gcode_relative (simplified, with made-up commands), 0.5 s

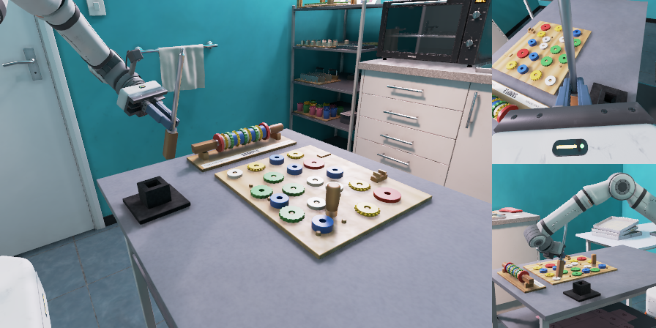R 495 369 172, 35 -76 -55, -91 -42 0, 11. Base. Camera 227 -328 389, 51 75 -42, 81 -58 -4

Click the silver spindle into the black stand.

G91 G1 X-75.8 Y-40.2 Z-8.4 A-14.6 B-6.6 C0.7 S0.0
